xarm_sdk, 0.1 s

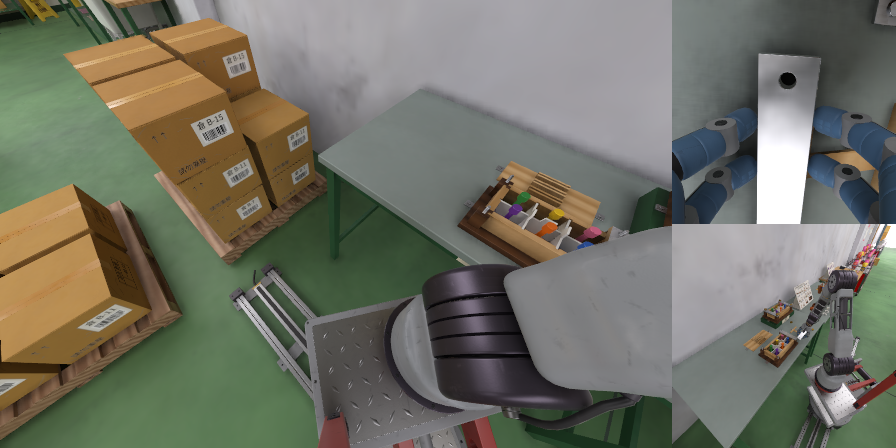R 223 -472 21, 15 -22 -96, 62 -74 27, 34, tips 19 -24 146, 18 26 147, -18 24 146, -18 -27 147. Base. Camera 292 175 520, 54 -12 -83, -21 -98 0
arm.set_servo_cartesian([222.9, -472.1, 21.1, 164.6, 1.7, 39.3])
arm.set_gripper_position(232)
arm.move_thumb(18.6, -24.0, 146.1)
arm.move_index(18.4, 26.4, 146.8)
arm.move_middle(-18.4, 23.9, 146.2)
arm.move_ring(-18.4, -26.8, 146.6)
base.move(0.0, 0.0, 0.0)

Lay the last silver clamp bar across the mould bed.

arm.set_servo_cartesian([223.5, -473.0, 20.1, 164.4, 1.9, 39.3])
arm.set_gripper_position(254)
arm.move_thumb(18.6, -26.4, 147.0)
arm.move_index(18.4, 27.8, 146.7)
arm.move_middle(-18.4, 19.9, 147.2)
arm.move_ring(-18.4, -28.9, 146.5)
